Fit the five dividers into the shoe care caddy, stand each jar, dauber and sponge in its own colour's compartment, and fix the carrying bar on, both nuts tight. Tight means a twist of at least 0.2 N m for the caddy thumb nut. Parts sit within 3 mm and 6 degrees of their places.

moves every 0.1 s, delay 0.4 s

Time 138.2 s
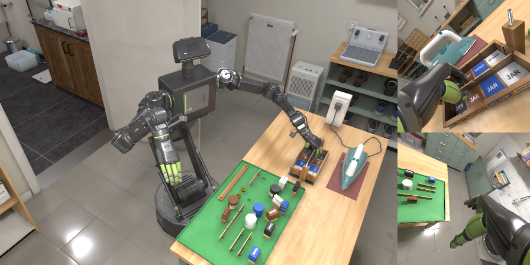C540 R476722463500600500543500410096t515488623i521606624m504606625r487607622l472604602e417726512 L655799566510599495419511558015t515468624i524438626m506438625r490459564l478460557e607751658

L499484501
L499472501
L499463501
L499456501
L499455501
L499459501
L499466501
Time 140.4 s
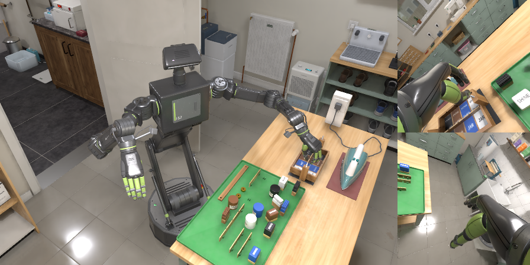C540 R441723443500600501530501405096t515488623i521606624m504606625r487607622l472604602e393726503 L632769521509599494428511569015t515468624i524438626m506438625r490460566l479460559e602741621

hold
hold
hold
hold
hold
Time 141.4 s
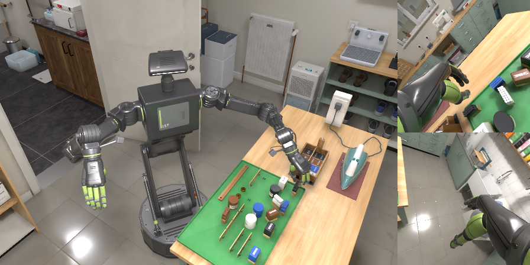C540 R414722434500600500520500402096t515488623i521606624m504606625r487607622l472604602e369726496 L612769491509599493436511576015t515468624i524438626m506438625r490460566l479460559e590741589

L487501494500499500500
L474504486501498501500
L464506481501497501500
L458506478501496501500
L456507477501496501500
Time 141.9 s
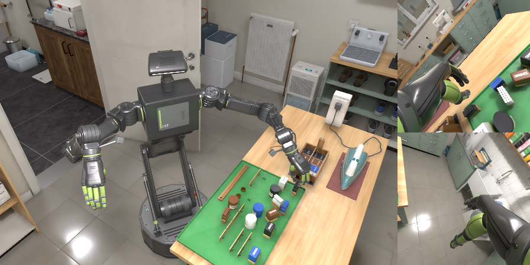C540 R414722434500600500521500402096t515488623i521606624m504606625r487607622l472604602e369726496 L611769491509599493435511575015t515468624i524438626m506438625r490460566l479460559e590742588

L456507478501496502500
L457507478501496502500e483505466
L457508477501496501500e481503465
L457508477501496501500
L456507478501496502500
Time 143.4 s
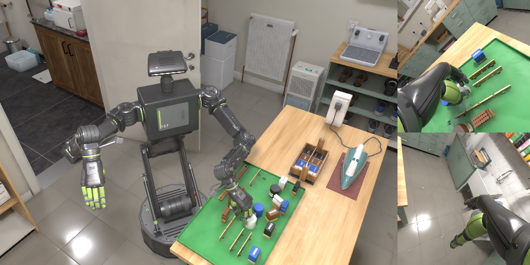C540 R414722434500600500521500402096t515488623i521606624m504606625r487607622l472604602e369726496 L542782453502600499420502560015t515468624i524438626m506438625r490460566l479460559e556749540

L495513498
hold
L501499502
hold
hold
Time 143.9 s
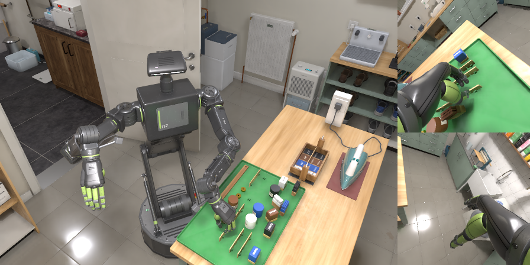C540 R414722434500600500521500402096t515488623i521606624m504606625r487607622l472604602e369726496 L526791445500600501417499556015t515468624i524438626m506438625r490460566l479460559e536749531

hold
L502509503
L504519503499500499500
L504523503
L502519502
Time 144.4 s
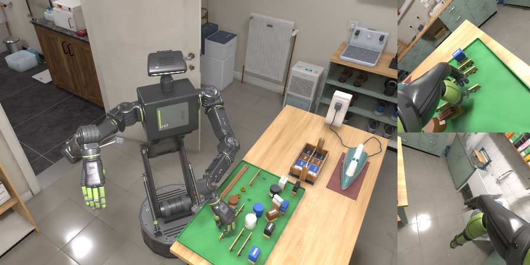C540 R414722434500600500521500402096t515488623i521606624m504606625r487607622l472604602e369726496 L526791445500600500417500556015t515468624i524438626m506438625r490460566l479460559e536749531

L500511502
hold
hold
Lt500496500i500507499m500505500
hold
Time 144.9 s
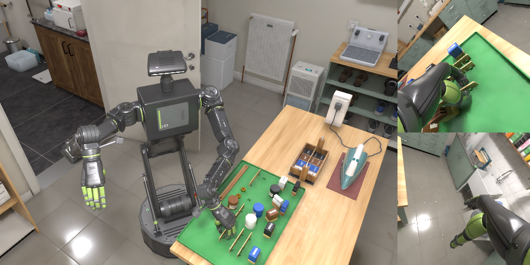C540 R414722434500600500521500402096t515488623i521606624m504606625r487607622l472604602e369726496 L527801445501600500417501556015t515468624i524438626m506438625r490460566l479460559e536754532

Lm500505500
Lt500497500i500505500m500505500
Lt500497500m500505500
Lt500497500i500504500m500505500
Lt501499499i499501499m500501499
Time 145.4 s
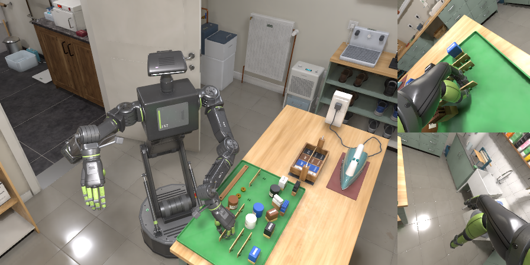C540 R414722434500600500521500402096t515488623i521606624m504606625r487607622l472604602e369726496 L527801445501600500417501556006t515465624i524444625m506443625r490460566l479460559e536754532

Lt501493498i499504499m500503498r500500499l500500499
Lt502487495i498506497m500505496r500500497l500500497
Lt502485495i498507497m499506497
L500498502i498508497m499507497r500500497l501500498
L500493502r500500497l501499498
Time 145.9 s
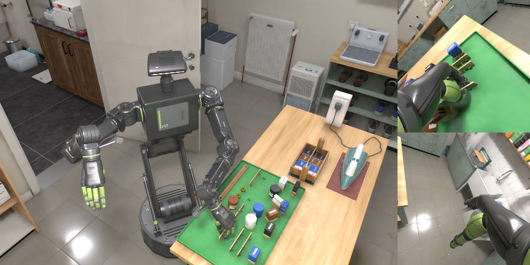C540 R414722434500600500521500402096t515488623i521606624m504606625r487607622l472604602e369726496 L527801445501600500417501556001t515463624i524447625m506447625r490460566l479460559e536754532

L501487501l501499498
L500484501r500500497l500500498
L500486502t501486495l500500498
L501492502r500499497l500500498
hold
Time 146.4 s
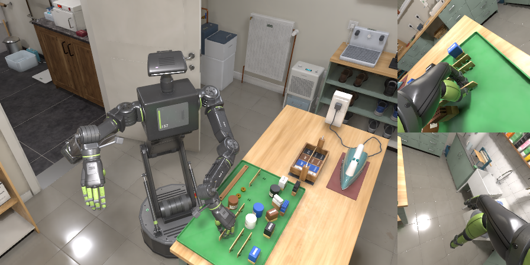C540 R414722434500600500521500402096t515488623i521606624m504606625r487607622l472604602e369726496 L528799445501600500417501556000t515461624i523448625m506447625r490460561l479460555e536753532

Lr500499498l500499498
hold
L500496502
L501484502r499499499e503489497
L505472505e508487498
L518469514501500501500e521491505
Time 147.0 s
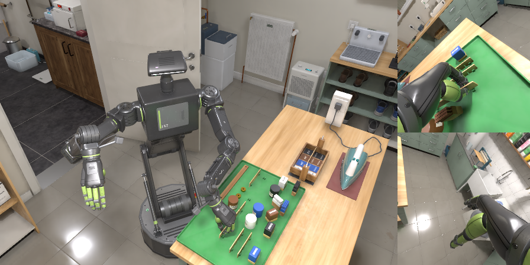C540 R414722434500600500521500402096t515488623i521606624m504606625r487607622l472604602e369726496 L528796445501600500417501556000t515461624i523448625m506447625r490459557l479459552e537752532

L531473524501500502500e534496513
L540481531502500502500e540500520
L543489533502500502500
L543492533502499503500
L542491534502499503500
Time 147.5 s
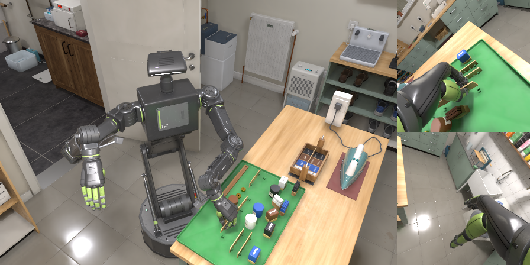C540 R413722434500600500521500402096t515488623i521606624m504606625r487607622l472604602e369726496 L531786448500600500417500556000t515461624i523448625m506447625r490458556l478459551e542748533

L542491534502500502500
L543491533503500502500e530497530
L543492533503500502500e528494530
L543491533502500502500
L543491533502499502500
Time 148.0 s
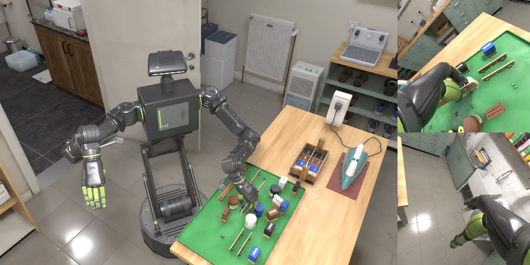C540 R414722434500600500521500402096t515488623i521606624m504606625r487607622l472604602e369726496 L555779467495600503417494556000t515461624i523448625m506447625r490458556l478459551e568750550

L542492533502499502500
L542492533502500503500
L542491533502500503500
L542491533502500502500
L542491533502500502500e513488530
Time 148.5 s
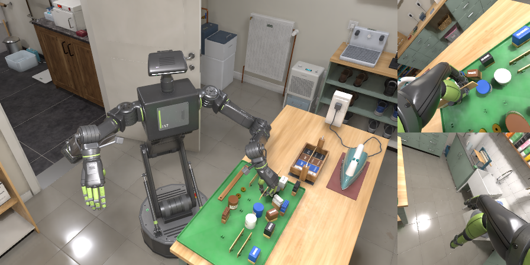C540 R414722434500600500521500402096t515488623i521606624m504606625r487607622l472604602e369726496 L579775485491599507417489555000t515461624i523448625m506447625r490458556l478459551e581748569

L542491532502499502500
L542491533502499502500
L541492533502500502500
L541491533
L541491532501500502500
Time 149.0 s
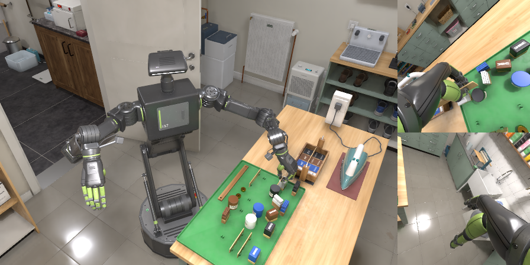C540 R414722434500600500521500402096t515488623i521606624m504606625r487607622l472604602e369726496 L602771503486598511418482554000t515461624i523448625m506447625r490458556l478459551e589743586

L541492532502499502500
L541493533502499502500
L541496532502500502500
L539505531
L535517528501500501500
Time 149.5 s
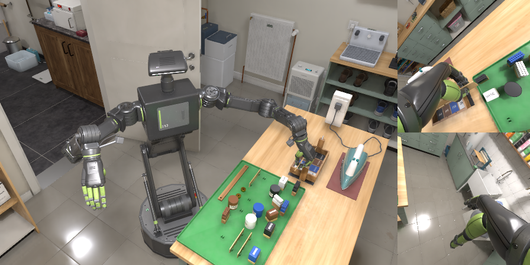C540 R414722434500600500521500402096t515488623i521606624m504606625r487607622l472604602e369726496 L623767519482597514418478553000t515461624i523448625m506447625r490458556l478459551e591739596

L523533519
L511543508501499500500
L503542503
L499534500500500499500e499508504
L498518500
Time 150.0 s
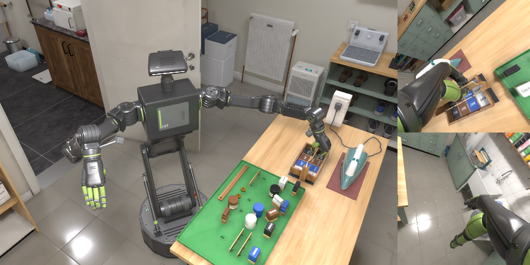C540 R414722434500600500521500402096t515488623i521606624m504606625r487607622l472604602e369726496 L647771537478596517419472551000t514461624i523448625m506447625r490458556l478459551e592737600

hold
L499498501
Lt501487496m500507496r500499499
hold
hold
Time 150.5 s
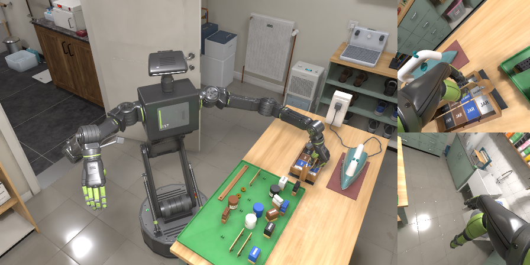C540 R414722434500600500521500402096t515488623i521606624m504606625r487607622l472604602e369726496 L648789538478596518419472551000t514461624i523448625m506447625r490458556l478459551e591741602

L498498500
hold
L498498500
hold
hold
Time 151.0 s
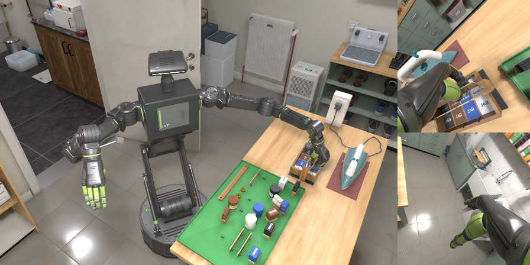C540 R414722434500600500521500402096t515488623i521606624m504606625r487607622l472604602e369726496 L648789538478596518419472551000t514461624i523448625m507447625r490457556l478459551e591741602

hold
L498503501
L498507501501499500500
L499507501
L499505501
L499502500499500500500
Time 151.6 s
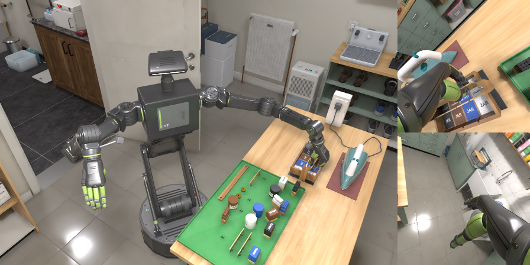C540 R414722434500600500521500402096t515488623i521606624m504606625r487607622l472604602e369726496 L648790538478596518419472551000t514461624i523448625m507447625r490457556l478459551e591741602

hold
L499499500
L500500499
L500499500498500498500
L499499501496499494500
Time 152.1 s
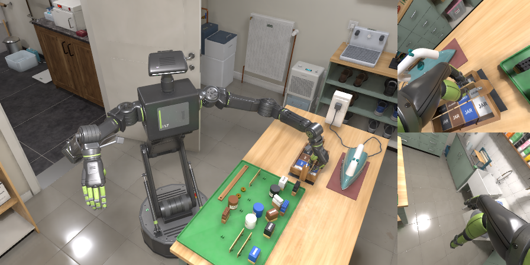C540 R414722434500600500521500402096t515488623i521606624m504606625r487607622l472604602e369726496 L648792538478596518418472550000t514461624i523448625m507447625r490457556l478459551e591742602

L498498503493499490500
L495498504491500486500
L493499505490500484500t502486495i499506497
L492501504490500485500
L494501502493501492500
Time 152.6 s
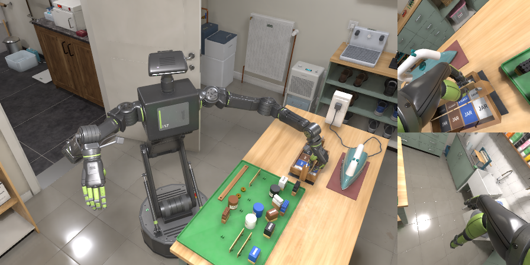C540 R414722434500600500521500402096t515488623i521606624m504606625r487607622l472604602e369726496 L648793537486598512416482551000t514461624i523448625m507447625r490457556l478459551e591741608

L497500501
hold
hold
L500492500502499503500
L501487500504499506500
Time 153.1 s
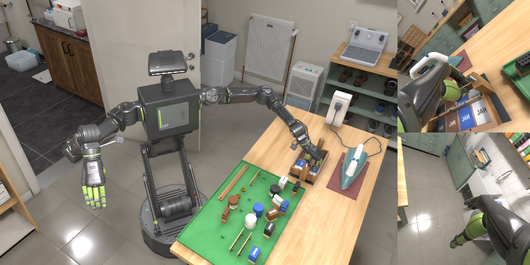C540 R414722435500600500520500402096t515488623i521606624m504606625r487607622l472604602e369726496 L646793539505600498415505553000t514461624i524448625m507447625r490457556l478459551e590735622

L503490500506499511500
L504496499508500515500
L504498498509500516500
L502499499508500514500
L500499499505500508500
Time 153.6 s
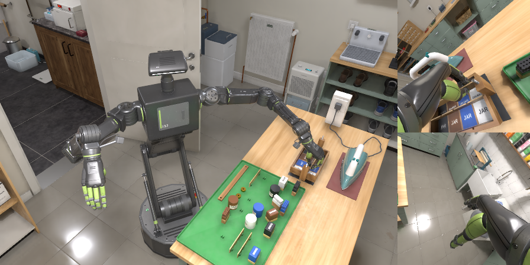C540 R414722434500600500521500402096t515488623i521606624m504606625r487607622l472604602e369726496 L647790539496600504414494551000t514461624i524448625m507447625r490457556l478459551e591738617

hold
hold
hold
Lt503486495i498506498m499508496
hold
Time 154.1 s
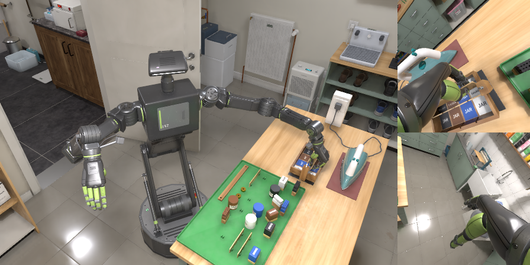C540 R414722434500600500521500402096t515488623i521606624m504606625r487607622l472604602e369726496 L647790538476596515418472550000t514461624i524448625m507447625r490457556l478459551e591742603

L500499502
L500499502
hold
hold
L500502502501500500500
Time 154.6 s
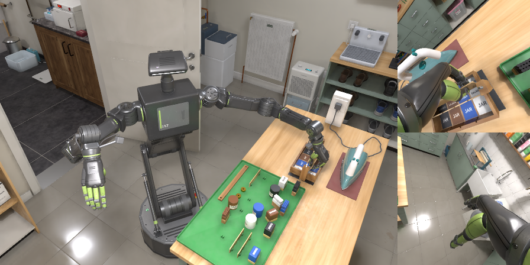C540 R414722434500600500520500402096t515488623i521606624m504606625r487607622l472604602e369726496 L647790538476596515418472550000t515461624i524448625m507447625r490457556l478459551e591742603

L500504502
L500505502
L500504502
L500502502
L500501501500500500500
L501500501
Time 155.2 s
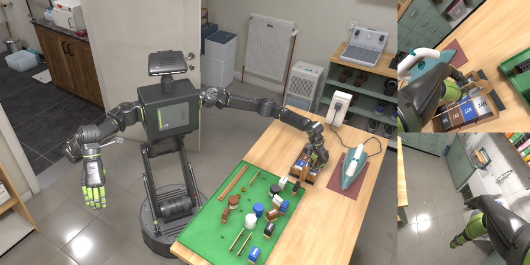C540 R414722434500600500521500402096t515488623i521606624m504606625r487607622l472604602e369726496 L647792538476596516418471549000t516461624i524448625m507447625r490457556l478459551e591743602

L502500501
L502500502498500498500
L500500503496500494500
L498499504494500489500
L496499505492500486500
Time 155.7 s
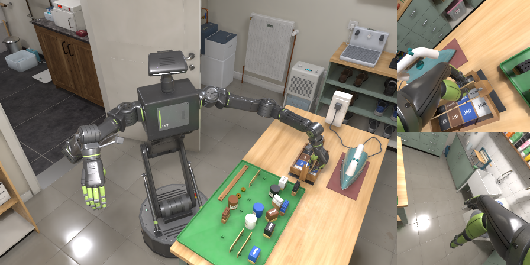C540 R414722434500600500521500402096t515488623i521606624m504606625r487607622l472604602e369726496 L648792537476596516418471550000t516461624i524448625m507447625r490457556l478459551e591743601

L494501506490500485500
R500499501 L493502506490500485500t501487495
L495503505493500491500
hold
L500503501
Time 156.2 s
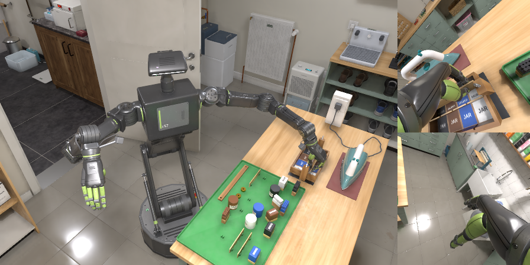C540 R414722434500600500521500402096t515488623i521606624m504606625r487607622l472604602e369726496 L647793538496600503415495552000t516461624i524448625m507447625r490457556l478459551e591739617

hold
L499502501501500501500
L500497501503500503500
L501492501505500506500
L503491500507500510500
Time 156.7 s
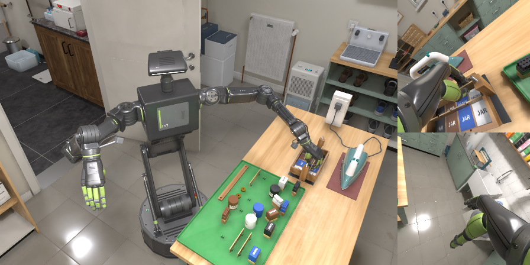C540 R414722434500600500521500402096t515488623i521606624m504606625r487607622l472604602e369726496 L646793539504600496415506552000t516461624i524448625m507447625r490457556l478459551e590735622

L504495499510501513500
L504498499511501514500
L503499499510501513500
L501499500506501507500t500487496
hold
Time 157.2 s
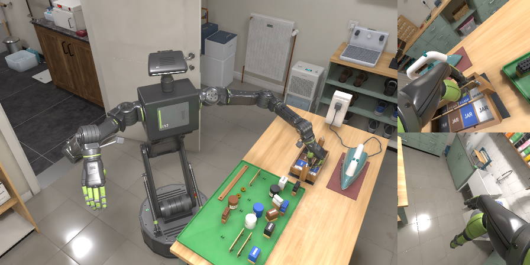C540 R414722434500600500521500402096t515488623i521606624m504606625r487607622l472604602e369726496 L647790538490599508416487552000t516461624i524448625m507447625r490457556l478459551e591740613

L499498502
hold
L499499501501500499500
L500502501504500497500
L500504501506500495500
